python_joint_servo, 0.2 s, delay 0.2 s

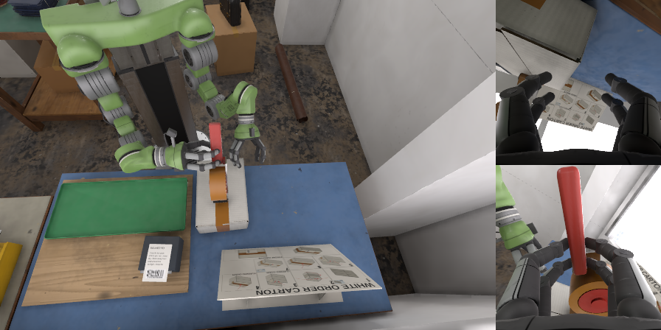R joints -4 -3 65 80 94 -87 50, 552 62 1095, 39 92 0, 80 -33 50, 15, tips 18 -17 145, 18 14 145, -18 17 146, -18 -14 146. L joints 11 -19 72 94 72 -132 -38, 541 191 930, 68 -26 -69, 10 96 -26, 80, tips 18 48 147, 18 -48 147, -18 -48 147, -18 48 147. Torso joints 512. Base. Camera 909 -50 1713, -40 26 -88, 46 89 5
right.servo_j([-0.074, -0.060, 1.129, 1.394, 1.640, -1.526, 0.864])
right.gripper.move(0.015)
right.move_thumb(0.018, -0.017, 0.145)
right.move_index(0.018, 0.014, 0.145)
right.move_middle(-0.018, 0.017, 0.146)
right.move_ring(-0.018, -0.014, 0.146)
left.servo_j([0.199, -0.335, 1.259, 1.646, 1.253, -2.301, -0.662])
left.gripper.move(0.080)
left.move_thumb(0.018, 0.048, 0.147)
left.move_index(0.018, -0.048, 0.147)
left.move_middle(-0.018, -0.048, 0.147)
left.move_ring(-0.018, 0.048, 0.147)
torso.move(0.512)
base.move(0.000, 0.000, 0.000)

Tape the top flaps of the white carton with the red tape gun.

right.servo_j([-0.100, -0.119, 1.155, 1.457, 1.607, -1.519, 0.884])
right.gripper.move(0.000)
right.move_thumb(0.020, 0.012, 0.129)
right.move_index(0.016, -0.025, 0.120)
right.move_middle(-0.020, -0.025, 0.118)
right.move_ring(-0.020, 0.021, 0.126)
left.servo_j([0.222, -0.378, 1.238, 1.699, 1.238, -2.223, -0.607])
left.move_index(0.018, -0.048, 0.146)
torso.move(0.506)
